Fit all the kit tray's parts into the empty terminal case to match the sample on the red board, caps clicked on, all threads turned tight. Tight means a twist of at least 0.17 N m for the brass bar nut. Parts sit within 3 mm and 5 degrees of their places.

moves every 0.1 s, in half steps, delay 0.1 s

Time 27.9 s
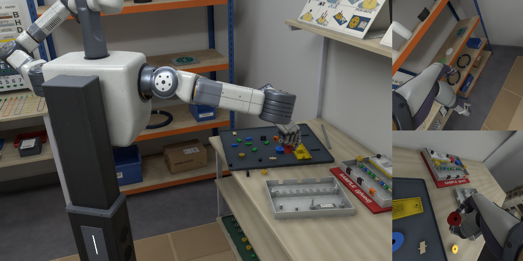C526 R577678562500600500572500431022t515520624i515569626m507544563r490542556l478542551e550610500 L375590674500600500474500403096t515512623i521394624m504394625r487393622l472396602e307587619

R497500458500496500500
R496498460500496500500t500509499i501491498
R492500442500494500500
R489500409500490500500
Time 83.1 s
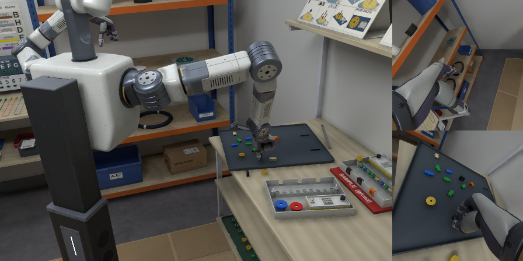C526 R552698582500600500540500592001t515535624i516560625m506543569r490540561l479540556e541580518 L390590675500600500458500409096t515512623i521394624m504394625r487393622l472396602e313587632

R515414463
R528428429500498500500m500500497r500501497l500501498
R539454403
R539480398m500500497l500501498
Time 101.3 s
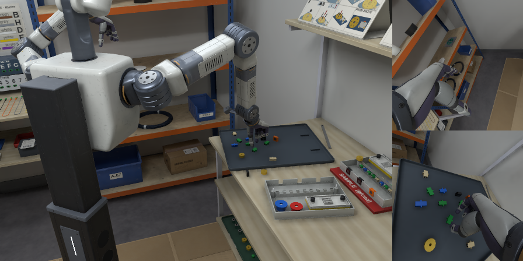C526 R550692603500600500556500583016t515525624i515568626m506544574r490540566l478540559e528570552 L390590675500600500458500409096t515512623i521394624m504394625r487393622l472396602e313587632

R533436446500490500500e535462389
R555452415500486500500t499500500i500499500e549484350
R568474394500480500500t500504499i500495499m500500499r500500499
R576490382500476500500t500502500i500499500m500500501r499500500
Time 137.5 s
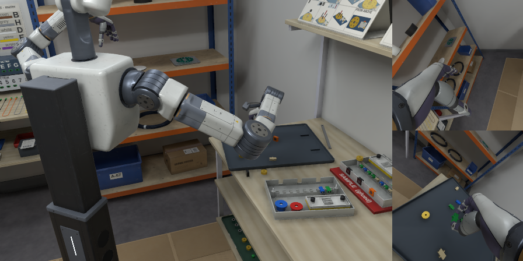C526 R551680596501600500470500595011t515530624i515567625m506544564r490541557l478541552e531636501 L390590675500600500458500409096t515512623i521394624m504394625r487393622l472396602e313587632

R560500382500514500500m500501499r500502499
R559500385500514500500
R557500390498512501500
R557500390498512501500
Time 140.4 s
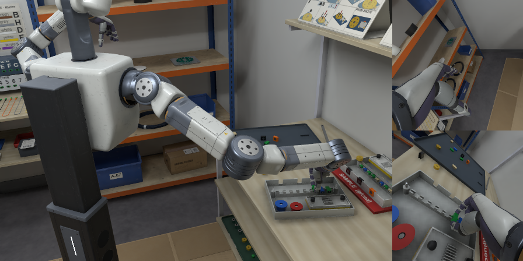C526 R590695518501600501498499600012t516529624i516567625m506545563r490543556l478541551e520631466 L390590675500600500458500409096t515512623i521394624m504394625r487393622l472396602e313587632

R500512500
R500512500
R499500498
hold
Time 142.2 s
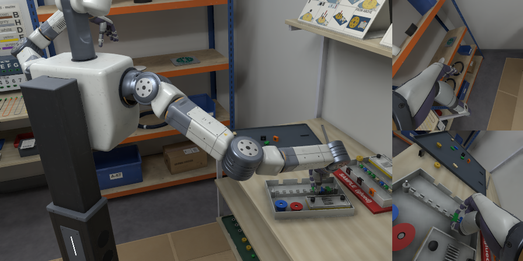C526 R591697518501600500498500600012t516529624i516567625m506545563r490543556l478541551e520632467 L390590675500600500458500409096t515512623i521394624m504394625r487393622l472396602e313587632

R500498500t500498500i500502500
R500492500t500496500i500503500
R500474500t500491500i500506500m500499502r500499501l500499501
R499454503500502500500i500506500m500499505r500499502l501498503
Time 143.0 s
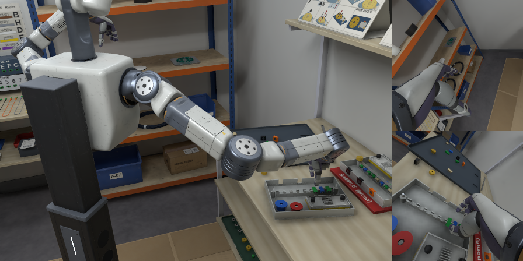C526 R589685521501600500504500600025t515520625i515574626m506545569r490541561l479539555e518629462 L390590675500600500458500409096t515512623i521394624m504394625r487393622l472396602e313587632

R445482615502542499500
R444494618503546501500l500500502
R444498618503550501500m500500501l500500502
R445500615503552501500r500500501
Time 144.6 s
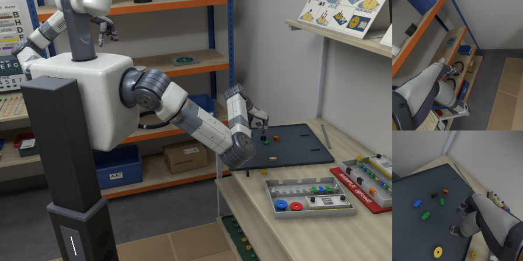C526 R551681605500600500597500525024t515520625i515574626m506544574r490540566l478539559e520653517 L390590675500600500458500409096t515512623i521394624m504394625r487393622l472396602e313587632

R475558552500524500500
R488562523500516500500
R496552506500508500500
R499532498500504500500
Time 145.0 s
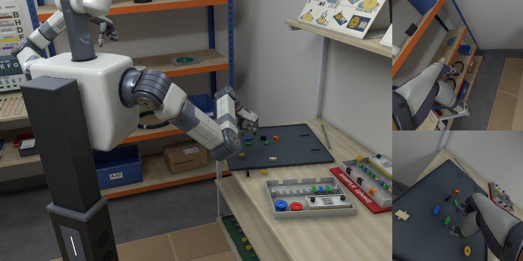C526 R545690618500600500600500507024t515520625i515574626m506544574r490540566l478539559e511657534 L390590675500600500458500409096t515512623i521394624m504394625r487393622l472396602e313587632

hold
hold
hold
R503512501
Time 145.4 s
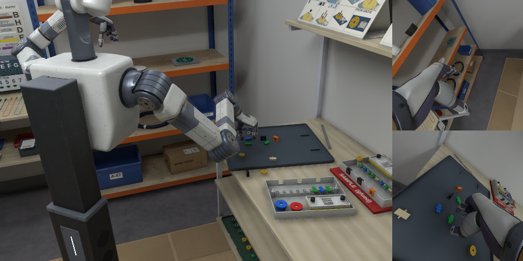C526 R544695618500600500600500505024t515520625i515574626m506544574r490540566l478539559e510658534 L390590675500600500458500409096t515512623i521394624m504394625r487393622l472396602e313587632

R503526503
R503534503
R503530501e498502496
R500522500e502500495
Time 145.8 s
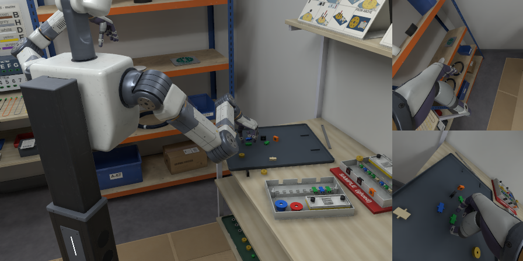C526 R545699618500600500600500505024t515520625i515574626m506544574r490540566l478539559e509659534 L390590675500600500458500409096t515512623i521394624m504394625r487393622l472396602e313587632

R500514500502500499500e500500496
R500506500
hold
hold
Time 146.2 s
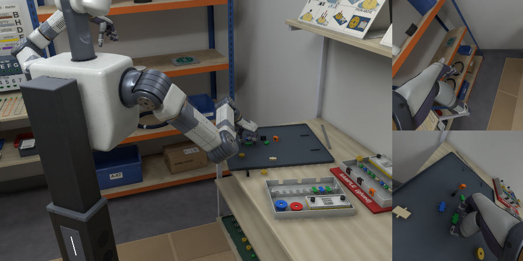C526 R545701618500600501600500505024t515520625i515574626m506544574r490540566l478539559e509659533 L390590675500600500458500409096t515512623i521394624m504394625r487393622l472396602e313587632

hold
Rt500506500i500494500
hold
Ri500494500
Rt500506500i500493500
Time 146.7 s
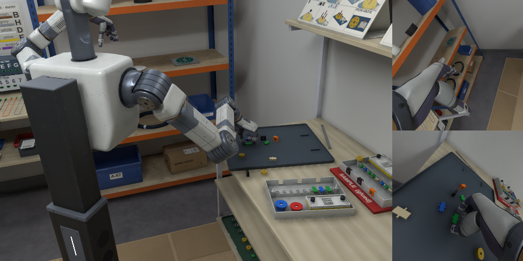C526 R545701618500600501600500505018t515524625i515570626m506544574r490540566l478539559e509659533 L390590675500600500458500409096t515512623i521394624m504394625r487393622l472396602e313587632

Rt500505500
Rt500503499i500495499
Rt501509498i501488497m500500498r500500498l501500499
Rt501515496i502483495m500500497r500500497l501500497
R497494499t502517495i503483495m500500497
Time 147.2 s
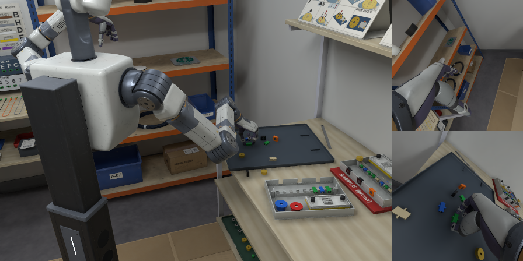C526 R545701618501600501600499505012t515527624i515566626m506544572r490540565l479539558e509659533 L390590675500600500458500409096t515512623i521394624m504394625r487393622l472396602e313587632

R497472499t502518495i503483495m500500497r500500497
R501442497500494500500m500500497r500500497l501501498
R505416491500486500500t501517495m500500497l501501498
R514412468500476500500m500500497r500500497l500500498
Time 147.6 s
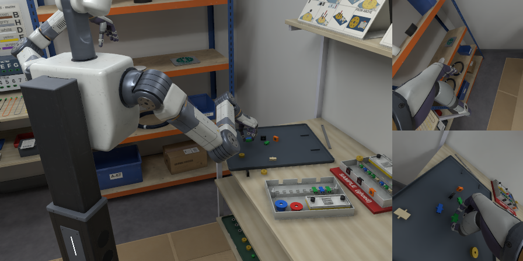C526 R545694618500600501600500508012t515528624i516566626m506544569r490540562l479540555e510658533 L390590675500600500458500409096t515512623i521394624m504394625r487393622l472396602e313587632

R530426433498468501500t501516495m500500497r500500497l500500498
R541452399498462501500e558466372
R550474383501456502500m500500497r500501497l500501498
R550490378501452502500
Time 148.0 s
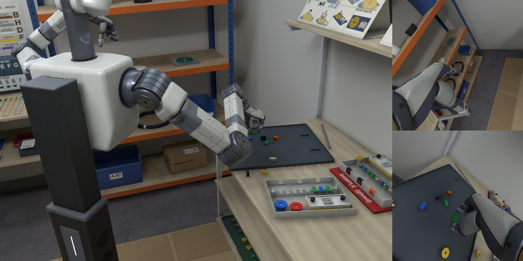C526 R551681604501600500596499529012t515528624i516566626m507544566r490540559l479540553e519653518 L390590675500600500458500409096t515512623i521394624m504394625r487393622l472396602e313587632

R550496378501450502500
R545498387500450500500t502517495m500501498r499501499l500501499
R542498395500450500500e499426367
R541500399501450502500e471466393
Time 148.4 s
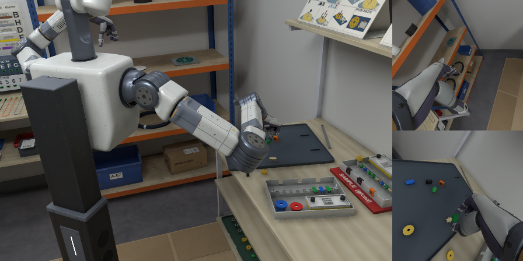C526 R560680580500600500580500560012t515528624i516566626m507544563r490541557l478541551e526638486 L390590675500600500458500409096t515512623i521394624m504394625r487393622l472396602e313587632

R546502389501450502500r500502499e456482403
R551502380500446500500e457474412
R553500375500446500500e462474427
R553500377500446500500e466486447 L500500500
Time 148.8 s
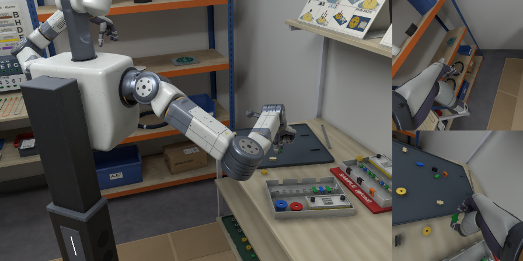C526 R568680559499600501554500584012t515528624i516566626m507545563r490543556l478542551e520632466 L390590675500600500458500409096t515512623i521394624m504394625r487393622l472396602e313587632

R552500377500448500500
R550504378500450500500
R549510381500454500500
R546520389500458500500
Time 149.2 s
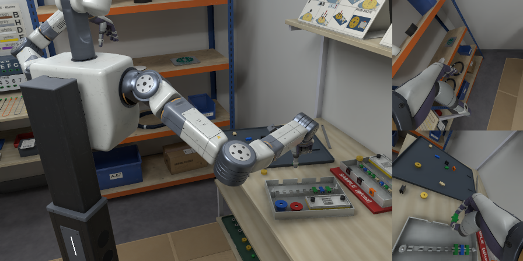C526 R578681534499600501524499597012t515528624i516566626m507545563r490543556l478542551e514630458 L390590675500600500458500409096t515512623i521394624m504394625r487393622l472396602e313587632

R536540412500466500500
R522556445500474500500
R511558476497484499500
R504546494497492499500
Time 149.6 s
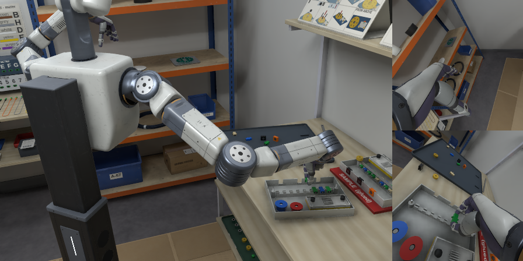C526 R584689519499600502502498600012t515528624i516566626m507545563r490543556l478542551e514632460 L390590675500600500458500409096t515512623i521394624m504394625r487393622l472396602e313587632

R500526500
R500512500500498500500
R500502500
hold
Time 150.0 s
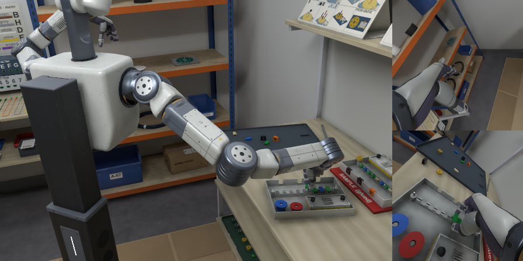C526 R585694519499600501499499600012t515528624i516566626m507545563r490543556l478542551e515634463 L390590675500600500458500409096t515512623i521394624m504394625r487393622l472396602e313587632

hold
R499502498500502500500
R497504497499504498500
R497506497
hold
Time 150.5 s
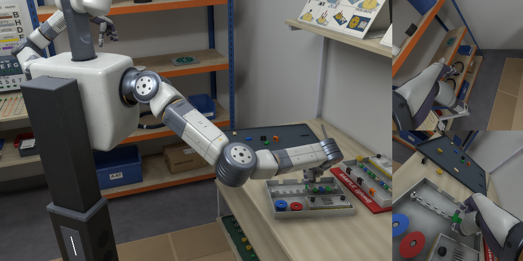C526 R584695518500600501501499600012t515528624i516566626m507545563r490543556l478542551e514634462 L390590675500600500458500409096t515512623i521394624m504394625r487393622l472396602e313587632

R500506500
R501506502
R500508500
R500510500
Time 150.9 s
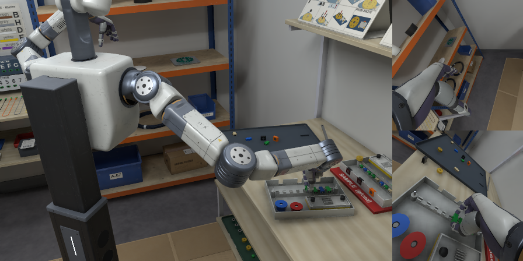C526 R584695518500600501501499600012t515528624i516566626m507545563r490543556l478542551e514635462 L390590675500600500458500409096t515512623i521394624m504394625r487393622l472396602e313587632

R500510500
R500508500
hold
hold
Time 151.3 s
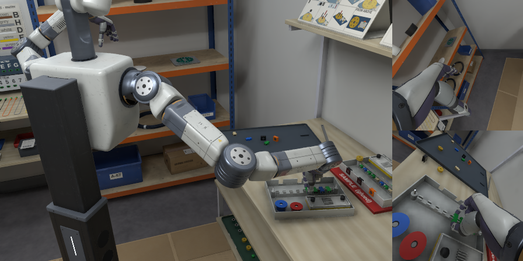C526 R584697518500600501501499600012t515528624i516566626m507545563r490543556l478542551e514635463 L390590675500600500458500409096t515512623i521394624m504394625r487393622l472396602e313587632

R500502500
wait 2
R500500500
hold
Rt501508498i501491498
R500498500t499500500i500499500
Rt500498500i500502500
R500496500t500496500i500504500
R500484500t500494500i500506500m500499503r500499502l500499501
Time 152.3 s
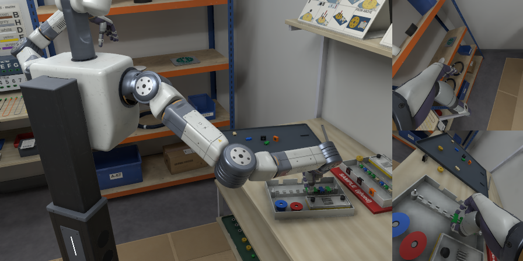C526 R584697518500600501501499600015t515526624i515568626m507545563r490543556l478542551e514635462 L390590675500600500458500409096t515512623i521394624m504394625r487393622l472396602e313587632

R500464500m500499507r500497503l501497503
R497442508t500497500m500498507r500498506l500498505e504474483
R489426524i500500499m500499507r500499504e505470482
R477432553m500500505r500500503l500500502e507476491
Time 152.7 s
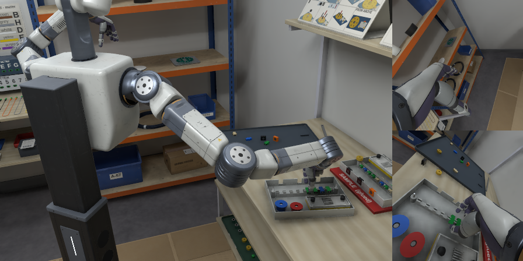C526 R584691519500600501501499600022t515521624i515573626m507543569r490540559l479539554e514633461 L390590675500600500458500409096t515512623i521394624m504394625r487393622l472396602e313587632

R464452588r500500502l501500502e512486503
R453474612m500501502r500500502e519488514
R449488624r500500502
R448496623r500500502l500500502
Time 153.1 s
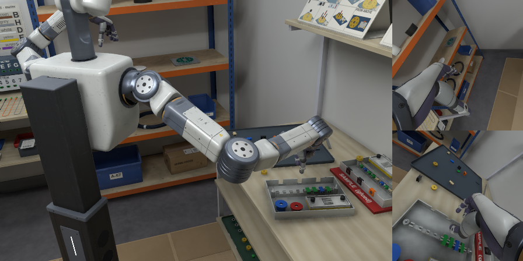C526 R578681534500600500501500600022t515521624i515572625m507543573r490540563l479539557e517629460 L390590675500600500458500409096t515512623i521394624m504394625r487393622l472396602e313587632

R449500624r500500502
R448500623500498500500r500500502l500500502
R449500624e551464557
R449500620
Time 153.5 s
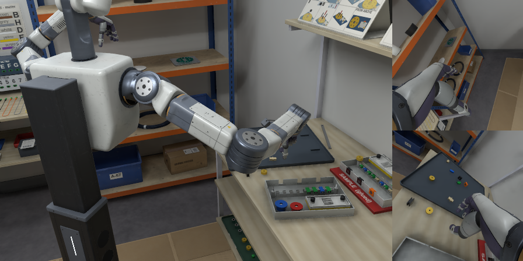C526 R568680558500600500501500600022t515521624i515572625m507544574r490540565l478539559e524625468 L390590675500600500458500409096t515512623i521394624m504394625r487393622l472396602e313587632

R454502609
R455500607
R454500611
R451500619502498499500
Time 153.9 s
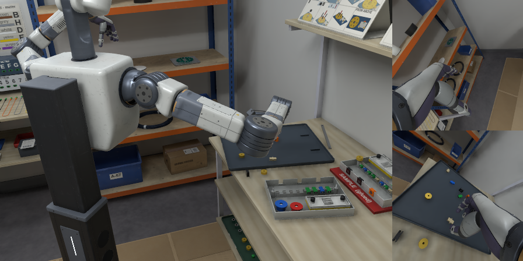C526 R559680580500600499500501600022t515521624i515572625m507544574r490540566l479539560e532623481 L390590675500600500458500409096t515512623i521394624m504394625r487393622l472396602e313587632

R449500624
R448500627
R449500624
R448500621
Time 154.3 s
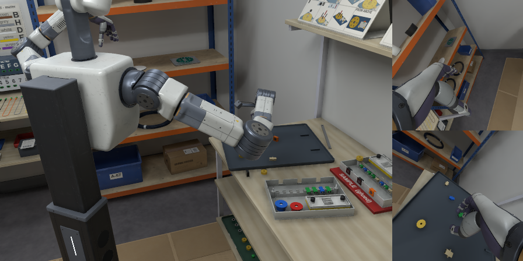C526 R549680604500600500499500600022t515521624i515572625m507544574r490540566l479539560e531637501 L390590675500600500458500409096t515512623i521394624m504394625r487393622l472396602e313587632

R446500622
R448504621
R448512623500498500500
R454526611
